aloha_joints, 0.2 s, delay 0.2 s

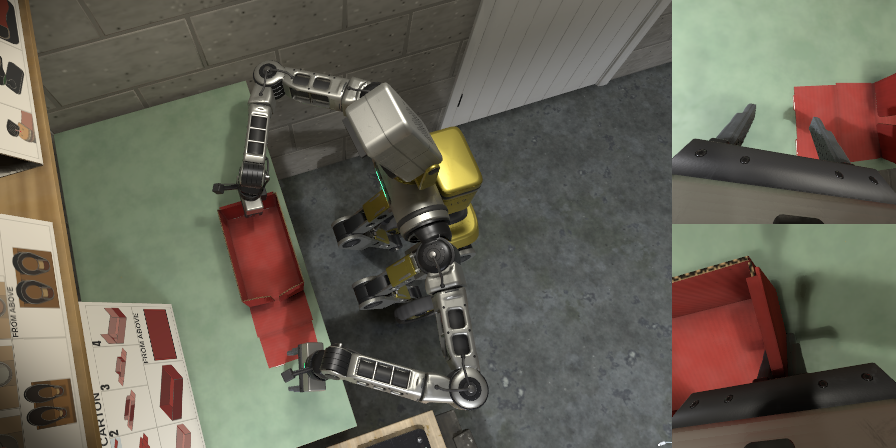R joints 85 40 -87 109 -106 86 69, 459 -134 20, 23 0 -97, 0 -100 0, 9. L joints 66 83 -65 117 -101 61 22, 458 342 61, 50 -16 -85, -25 -97 4, 76. Torso joints 309. Base. Camera 380 501 1464, -10 -33 -94, -95 31 -1
[1.146, 1.452, -1.132, 2.041, -1.766, 1.072, 0.377, 0.69, 1.479, 0.693, -1.526, 1.898, -1.855, 1.494, 1.209, 0.09, 0.309, 0.000, 0.000, 0.000]

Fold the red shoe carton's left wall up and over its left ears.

[1.154, 1.419, -1.128, 2.026, -1.892, 1.215, 0.625, 0.69, 1.466, 0.697, -1.541, 1.910, -1.899, 1.471, 1.222, 0.07, 0.308, 0.000, 0.000, 0.000]
